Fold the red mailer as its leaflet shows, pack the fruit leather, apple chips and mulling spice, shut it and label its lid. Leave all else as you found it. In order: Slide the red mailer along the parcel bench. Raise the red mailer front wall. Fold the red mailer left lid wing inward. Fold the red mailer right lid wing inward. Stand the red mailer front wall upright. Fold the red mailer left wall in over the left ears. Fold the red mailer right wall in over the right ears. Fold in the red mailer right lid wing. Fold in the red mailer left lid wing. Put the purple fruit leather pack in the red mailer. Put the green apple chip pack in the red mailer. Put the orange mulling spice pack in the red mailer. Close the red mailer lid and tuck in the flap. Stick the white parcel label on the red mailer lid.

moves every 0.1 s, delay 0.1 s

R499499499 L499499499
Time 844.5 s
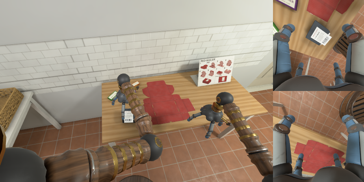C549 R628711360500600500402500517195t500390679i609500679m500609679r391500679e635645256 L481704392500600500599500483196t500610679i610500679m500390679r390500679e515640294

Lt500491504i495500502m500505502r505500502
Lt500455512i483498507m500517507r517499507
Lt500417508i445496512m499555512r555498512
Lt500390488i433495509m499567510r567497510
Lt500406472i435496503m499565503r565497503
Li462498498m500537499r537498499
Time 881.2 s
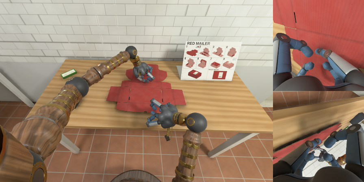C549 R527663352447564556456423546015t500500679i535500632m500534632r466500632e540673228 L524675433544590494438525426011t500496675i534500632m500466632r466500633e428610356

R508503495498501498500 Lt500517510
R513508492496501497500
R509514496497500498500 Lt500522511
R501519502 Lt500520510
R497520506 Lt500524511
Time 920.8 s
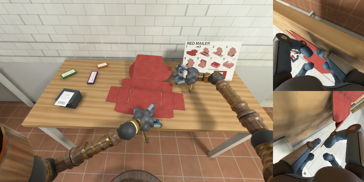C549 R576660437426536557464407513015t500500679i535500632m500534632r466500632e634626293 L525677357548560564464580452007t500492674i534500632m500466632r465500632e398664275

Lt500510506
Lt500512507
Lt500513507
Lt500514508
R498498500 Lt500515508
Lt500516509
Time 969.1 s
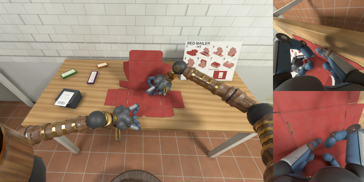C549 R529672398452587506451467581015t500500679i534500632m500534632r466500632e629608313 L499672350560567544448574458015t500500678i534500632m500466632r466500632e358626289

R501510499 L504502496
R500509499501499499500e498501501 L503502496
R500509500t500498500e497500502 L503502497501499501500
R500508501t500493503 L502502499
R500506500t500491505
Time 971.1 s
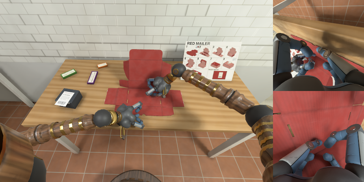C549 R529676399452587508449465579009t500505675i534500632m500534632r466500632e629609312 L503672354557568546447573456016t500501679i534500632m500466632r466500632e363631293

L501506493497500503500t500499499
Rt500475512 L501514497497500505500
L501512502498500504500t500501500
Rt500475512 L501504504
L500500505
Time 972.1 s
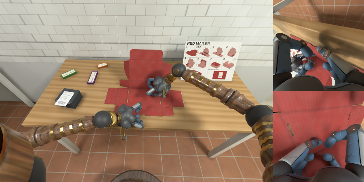C549 R529676399452587508450464579011t500503675i534500632m500534632r466500632e629609312 L503674355559565548450576458020t500506681i534500632m500466632r465500632e363632291

Rt500476512 L500483510505500495500
Rt500477512 L502482512t500495498
Rt500478511 L503482515t500493497
Rt500476511 L503482518t500491496
Rt500474512 L503485522502502499500t500489494
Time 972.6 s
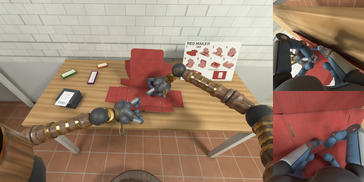C549 R530676399452587508450465579010t500505676i534500632m500534632r466500632e629609313 L503666359562560550454580461024t500509683i534500632m500466632r465500632e361630290

Rt500475512 L502489525502504499500t500488494
Rt500476511 L502494528501507499500t500491495
Rt500474512 L502498528501510499500
L501502527501510499500
Rt500475512 L500505525501510499500
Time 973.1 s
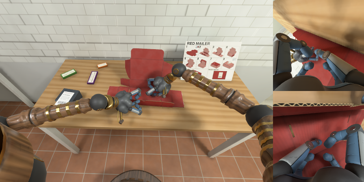C549 R530676399452587508450465579011t500504676i534500632m500534632r466500632e629609312 L504661373568559543450581468007t500493674i534500632m500466632r466500632e359616304

Rt500474512 L499507522500507500500t500502502
Rt500473512 L499507518
L499504510t500508505
L499501504501500500500t500510505
Lt500511505
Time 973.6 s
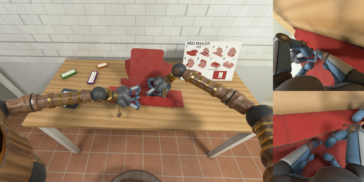C549 R529675399452587508450464579011t500504676i534500632m500534632r466500632e629609312 L503664381572559537448581472006t500491674i534500632m500466632r466500632e358602316

Rt500472512 Lt500510505
L500501499
Lt500505503
Rt500474512 Lt500505503
Rt500473512 L505499509500499500500t500505503
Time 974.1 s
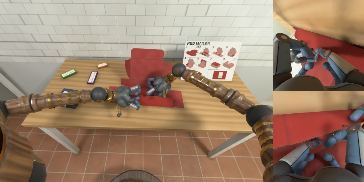C549 R530675399452587509450464579011t500504676i534500632m500534632r466500632e629609312 L503664381572558537448581473013t500498677i534500632m500466632r466500632e358603315

Rt500474512 L512498525500497500500t500506504
Rt500476511 L514500530500496501500t500505503
Rt500478511 L509506522
Rt500478511 L505510514500499502500
L504514514499499503500t500502501
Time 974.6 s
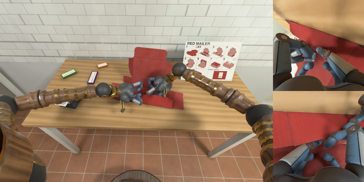C549 R530675400452588508450465579011t500504676i534500632m500534632r465498632e629609313 L507665390570560539448580470015t500500679i534500632m500466632r466500632e363604321

Rt500474511 L505516513499499504500
Rt500475511r500503500 L505519511498499505500t500508504
Rt500474511 L505521511498499505500
Rt500472512r501504499 L505524511499499505500t500517510
Rr501505499 L505523511498499504500
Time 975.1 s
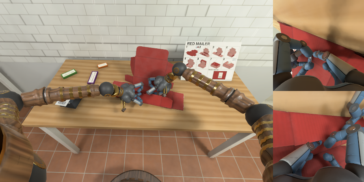C549 R531675401453588508450466580011t500504677i534500632m500534632r465496632e629609314 L507671394565565538443576468000t500485668i534500632m500466632r465498631e367603327

Rt500471512 L504518508t500523515r501503501
Rr500506500 Lt500526517r501503502
L505515508497499501500t500529519r501504502
Rr500507500 Lt500532520r502504503
Rt500471512 Lt500535521r502505503
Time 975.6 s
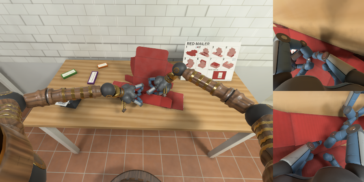C548 R531675401452587508451466580012t500503677i534500632m500534632r466497632e629609314 L507673395563567540441575470000t500481665i534500632m500466632r465496631e369605328

Rt500470512r500508500 Lt500540522
Lt500543522r502506502
Rr500507500 Lt500546523r502506501
L505516508t500547523r502507501
Rt500469512 Lt500548523r502507500
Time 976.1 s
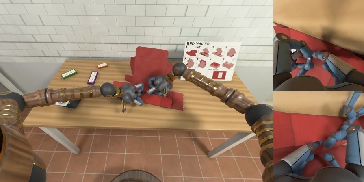C548 R531675401452587508451466580011t500504677i534500632m500534632r466500632e629609314 L507672395564566540441575470000t500483667i534500632m500466632r465498633e368605328

Lt500550524r502507500
Rt500468512 Lt500551524r502507500
Rt500466513 Lr502507499
Rr499507500 Lt500550523
Rt500466513 Lt500550523
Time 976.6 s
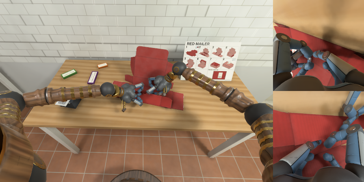C548 R531675401452588507452468581012t500502677i534500632m500534632r466499632e628608315 L507672395564566539441575470000t500485668i534500632m500466632r466500633e368604328

Lt500551523
Rt500465513r499508500 Lr502506498
Rt500464513
Lt500551524
Rt500463513r498507500
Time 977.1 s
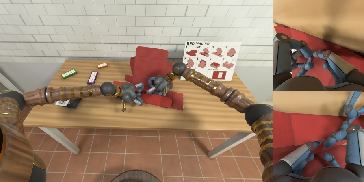C548 R531675401452587507452467581012t500503677i534500632m500534632r466500632e628609314 L507672395564566539441575470001t500487667i534500632m500466632r466501633e368603328

hold
Rt500464513 Lt500551523r501505498
hold
Rt500464513
Rr499508501
Rt500463513
hold
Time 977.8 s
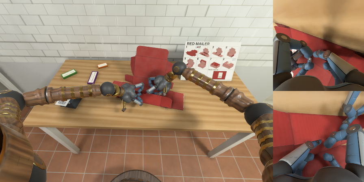C548 R531675402452588506452468581013t500502678i534500632m500534632r466500632e628608315 L507672395564566539441575470001t500486667i534500632m500466632r466500632e368603328

hold
Rt500463513
hold
Rr499508499 Lr502504499
hold
Rt500462513 Lr502504500
hold
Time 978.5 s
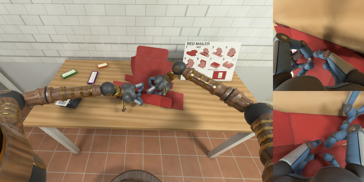C549 R531675402452588506452468581014t500501678i534500632m500534632r466500632e628608315 L507672395564566539441575470001t500486667i534500632m500466632r466500632e368603328

hold
Rt500464513
hold
hold
Rt500463513
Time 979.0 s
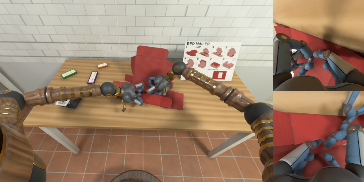C548 R531675402452588507452468581014t500501678i534500632m500534632r466500632e628608315 L507671395564566539441575470001t500486667i534500632m500466632r466500632e368603328

Rr499507500
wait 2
Rt500464513
Lr502503499
hold
Rt500464513 L503515507496498500500
Rt500465513 L503506506497499498500
Rr499506500 L503498503499499497500
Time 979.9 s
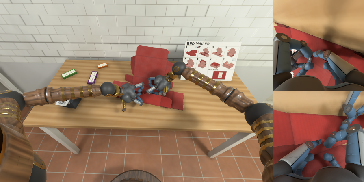C549 R531675402452588507452467581014t500501678i534500632m500534632r466500632e628608315 L507671395564566539441575469002t500487668i534500632m500466632r466501632e368603328

L502493500500499496500t500546521r500500501
L501491495501499496500t500543518r499498501
L501491490501500498500t500536514r498497501
Rt500464513 L495495481501500500500
Rr499504500 L487501470501500502500t500520505
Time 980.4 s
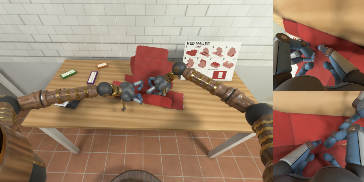C549 R530674400452588507451467581014t500501678i534500632m500534632r466502632e628608313 L507663391569560541447580472031t500516685i534500632m500466632r467501632e364605322

L487502466502500503500t500513502
L494497472503499504500t500488497e494509484
Rr498502500 L500496477503498505500t500471491e500511491
Rt500467511 L502498477503497506500t500468490
Rr498501501 L501500477504497507500t500478492
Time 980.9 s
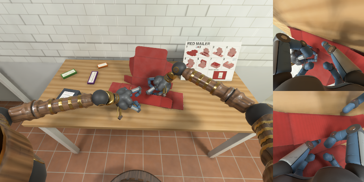C549 R530674399452587507450466580016t500499679i534500632m500534632r466503632e629608313 L503663377565562544443578474038t500523688i534500632m500466632r466500632e360611311

Rt500468511r498501501 L501503478505497508500t500490495
Rt500469511r498500501 L501506480504497508500t500496498
Rt500469511 L502507482504497508500
Rt500469511r499500501 L502507487504498506500
Rt500471510 L501503494
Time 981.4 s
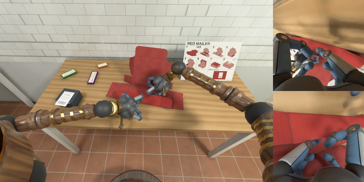C549 R530674399453588506449467580017t500498680i534500632m500534632r466501632e628607314 L502665366553566553434571477015t500501679i534500632m500466632r466500632e364621307

Rt500472510
Rt500473510r498501500
Rt500473510
Rt500474510
Rt500475510
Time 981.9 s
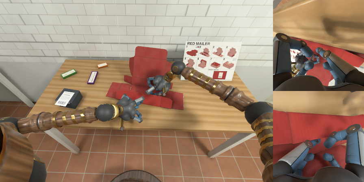C549 R530674399453588505449468580018t500497680i534500632m500534632r466500632e628607315 L502666365551566555433571478015t500500679i534500632m500466632r466500632e365623307

Rt500476509 L502501500
Rt500477509
hold
hold
Rt500478509 L501500499
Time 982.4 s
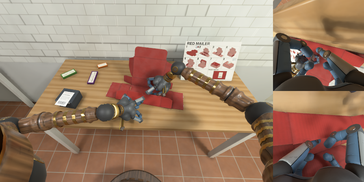C549 R530674399454588506449468580016t500498679i534500632m500534632r466499632e628607314 L503666365551566555433570478015t500500679i534500632m500466632r466500632e365623307

hold
R499510496t500479509
R499505496r499502501
R499501496
R499498497
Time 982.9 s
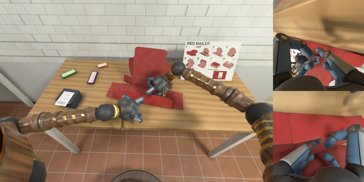C549 R529674399453588507449467579016t500499679i534500632m500534632r465500632e629608314 L503666365551566555433570478015t500500679i534500632m500466632r466500632e365623307

R500496499
R501495500t500486505
R501495501t500487504
R502494501t500495502r500499500
R503492499t500502499
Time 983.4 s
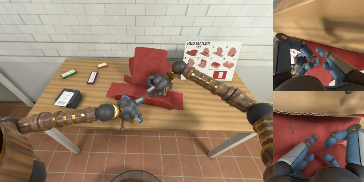C549 R529671399452588507449466579031t500484686i534500632m500534632r465501633e629607313 L503666364551566555433570478015t500500679i534500632m500466632r466500632e365623306

R504491495t500513496
R506491491t500516493e507495497
R507492489t500514494r501499499e509495495
R505495492t500509496
hold
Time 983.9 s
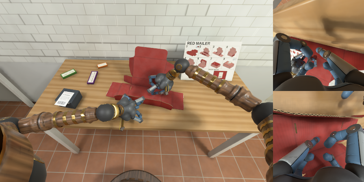C549 R532667396452588507449466579019t500495681i534500632m500534632r465500632e633605311 L503666364551566555433570478015t500500679i534500632m500466632r466500632e365623306

Rt500502499
hold
hold
hold
R501500499
R502500499
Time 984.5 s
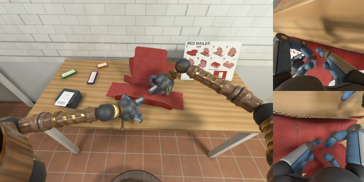C549 R532666395452588507449466579015t500500679i534500632m500534632r466500632e633605311 L503666364551566555433570478015t500500679i534500632m500466632r466500632e365623306

hold
hold
hold
Le503506497
Le505516488
Le508523482
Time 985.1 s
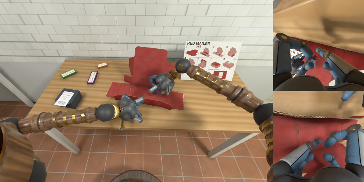C549 R532666395452588507449466579015t500500679i534500632m500534632r466500632e633605311 L503666364551566555433570478015t500500679i534500632m500466632r466500632e365624306

Le510525479
Le511525479
Le512525479
Le514525479
Le515524479
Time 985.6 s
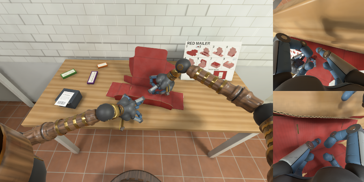C549 R532666396452588507449466579015t500500679i534500632m500534632r466500632e633605311 L503666364551566555433570478015t500500679i534500632m500466632r466500632e369637294

Le516523479
Le516520482
hold
hold
R501498498500501500500 L499498503
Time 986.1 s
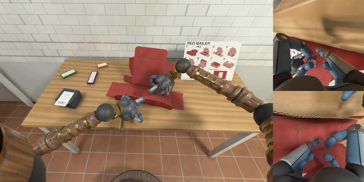C549 R532666396452588507449466579015t500500679i534500632m500534632r466500632e633605311 L503666364551566555433570478015t500500679i534500632m500466632r466500632e376648284

R504488496499504499500 L489491520499505498500
R509478495498506498500 L479483538498510496500
R510473495498507498500 L473479547497512495500
R510475494498507498500e509484498 L473478548498512495500e470447532
R508481494498506499500e507487499 L475480548499512495500e477450529
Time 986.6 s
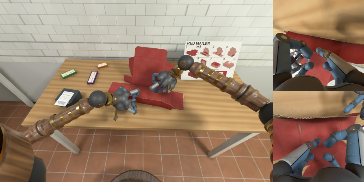C549 R536659394455589509455469584015t500500679i534500632m500534632r466500632e636601310 L496660378560566546433572483015t500500679i534500632m500466632r466500632e366634293

R506486496499504499500 L477482546499511494500e489467524
R505489497499504499500 L478483546499511494500e507497516
R502496497 L478487547499512494500e518510517
R499508499 L480492548499513494500e520504526
R496517500 L480495550500513494500e522498534
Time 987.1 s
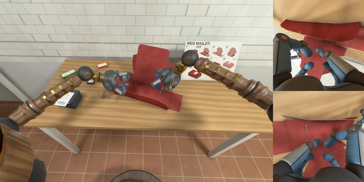C549 R539652392458590511462472588015t500500679i534500632m500534632r466500632e640596309 L483651404575560529438579496015t500500679i534500632m500466632r465500632e363622305

R495521500 L483499548501512494500e525497537
R495525500 L486503544501511494500e528495538
R496525500 L488506540501510495500e531493538
R498521500 L490508535501509496500e533491537
R498518499 L492511532501508497500e535489537
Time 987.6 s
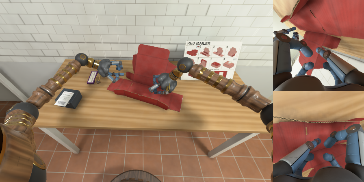C549 R536664393458590510462472588015t500500679i534500632m500534632r466500632e637602308 L474651429586551509448585509015t500500679i534500632m500466632r465500632e377619324

R499516499 L495514529502507498500e536487536
R500515499500501500500 L497516526502506499500
R500513498 L498516521501504500500
R500510498 L500517515501503500500
R500507499 L507517506501502501500
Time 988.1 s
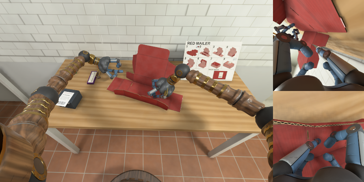C549 R535674393457590510462472588015t500500679i534500632m500534632r466500632e635607307 L471659444589546498455588517015t500500679i534500632m500466632r465500632e396612342

R501507499 L518516499500501502500
Rt500496502 L523516494499501502500
Rt500494503 L524514491498502501500
R500504500t500492504 L518509493498502501500
Rt500491505 L508503496
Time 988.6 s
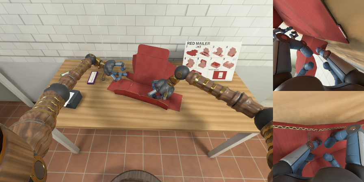C549 R535675393457590511462472588010t500505676i534500632m500534632r466500632e635608307 L480668445588546493455588518015t500500679i534500632m500466632r465500632e406614347

Rt500492505 L501499498
Rt500491505
Rt500490506
Rt500488507
Rt500487507
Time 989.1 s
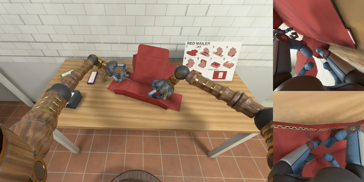C549 R535675393457590511462471588010t500505676i534500632m500534632r466500632e635608307 L482669444588547492455587518015t500500679i534500632m500466632r465500632e407614347

L500498498
Rt500484508
Rt500485507
Rt500484508
Rt500485507
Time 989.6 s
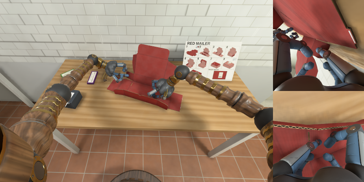C549 R535675393457590511462471588011t500504677i534500632m500534632r466500632e635608307 L482668444588547492455587518015t500500679i534500632m500466632r465500632e407614347

Rt500483508 L497497499
L484493497e492494500
Rt500482509 L472490495e485493496
Rt500484508 L470490492e484497494
Rt500483508 L475492490499499502500e483499492
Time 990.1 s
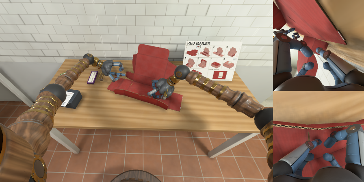C549 R535675393457590511462471588012t500503677i534500632m500534632r466500632e635608307 L474666443588547493455587518015t500500679i534500632m500466632r465500632e402613346

Rt500481509 L482496488494494508500e474498487
Rt500482509 L487497485488489515500
Rt500482509 L491498485485486519500
Rt500480509 L494498488485485520500
Rt500479509 L496499489484485520500
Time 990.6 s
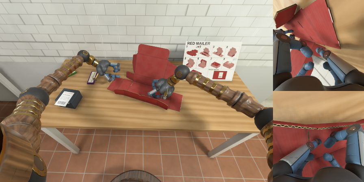C549 R535675394457590511462471588012t500503677i534500632m500534632r466500632e635608307 L465665436575566497434575493015t500500679i534500632m500466632r465500632e386610338

L496499490484485520500
L496500490484485521500e502465517
R501506497 L497502490483485521500e510464521
Rt500481509 L498505492488489515500
L500510495495495507500
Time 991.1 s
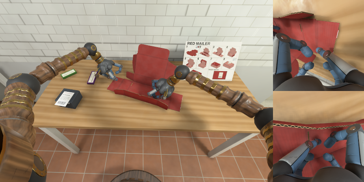C549 R535675394457590511462471588013t500502677i534500632m500534632r466500632e635608307 L462667431547588492420538454015t500500679i534500632m500466632r465500632e382594342

L501513497
L501513498
L501511498
L501509498
L501507499
